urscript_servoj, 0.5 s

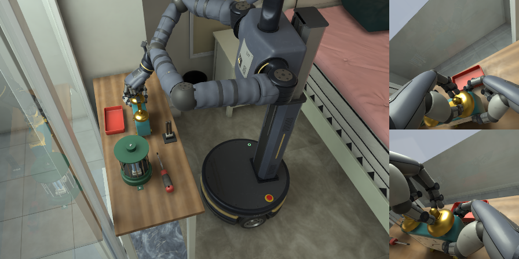R joints 83 47 -117 96 65 10 87, 567 -68 88, -9 88 -46, 99 10 0, 52, tips 16 13 124, 24 80 125, 7 80 125, -10 43 56, -22 42 51. L joints 93 6 -97 88 57 -89 100, 566 -55 154, 0 -1 -100, -97 -26 1, 21, tips 16 -29 125, 24 -65 126, 6 -65 125, -10 -41 62, -22 -40 56. Torso joints 666. Base. Camera 517 990 1124, -13 -63 -77, -98 18 1
servoj([1.4549, 0.8200, -2.0488, 1.6729, 1.1353, 0.1747, 1.5216]) # right
rq_move(116) # right
set_thumb([0.016, 0.013, 0.124]) # right
set_index([0.024, 0.080, 0.125]) # right
set_middle([0.007, 0.080, 0.125]) # right
set_ring([-0.010, 0.043, 0.056]) # right
set_little([-0.022, 0.042, 0.051]) # right
servoj([1.6303, 0.0963, -1.6919, 1.5369, 0.9999, -1.5467, 1.7446]) # left
rq_move(199) # left
set_thumb([0.016, -0.029, 0.125]) # left
set_index([0.024, -0.065, 0.126]) # left
set_middle([0.006, -0.065, 0.125]) # left
set_ring([-0.010, -0.041, 0.062]) # left
set_little([-0.022, -0.040, 0.056]) # left
set_torso([0.666])
set_base([0.000, 0.000, 0.0000])

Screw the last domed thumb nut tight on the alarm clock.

servoj([1.4607, 0.8170, -2.0575, 1.6712, 1.1319, 0.1796, 1.5287]) # right
rq_move(155) # right
set_thumb([0.016, 0.043, 0.117]) # right
set_index([0.023, 0.066, 0.124]) # right
set_middle([0.006, 0.064, 0.121]) # right
servoj([1.6091, -0.0300, -1.6701, 1.3666, 1.0524, -1.7654, 2.0026]) # left
set_middle([0.007, -0.065, 0.125]) # left
set_ring([-0.010, -0.041, 0.066]) # left
set_little([-0.022, -0.040, 0.058]) # left
set_base([0.000, 0.000, 0.0002])
